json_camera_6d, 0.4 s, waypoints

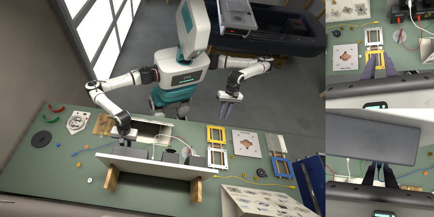R -210 232 924, -9 72 68, -99 -14 1, 25. L 364 53 978, -8 84 54, -100 -8 -2, 25. Base. Camera 1112, 6 -53 -85
{"right": {"position": [-0.210, 0.232, 0.924], "rotation": [-0.105, 0.676, -0.730, -0.990, -0.141, 0.012], "gripper": 0.025}, "left": {"position": [0.364, 0.053, 0.978], "rotation": [-0.024, 0.539, -0.842, -0.996, -0.083, -0.025], "gripper": 0.025}, "base": [0.000, 0.000, 0.000]}

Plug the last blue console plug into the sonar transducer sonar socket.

{"right": {"position": [-0.213, 0.200, 0.894], "rotation": [-0.142, 0.670, -0.728, -0.984, -0.174, 0.032], "gripper": 0.025}, "left": {"position": [0.364, 0.053, 0.978], "rotation": [-0.024, 0.539, -0.842, -0.996, -0.083, -0.024], "gripper": 0.025}, "base": [0.000, 0.000, 0.000]}
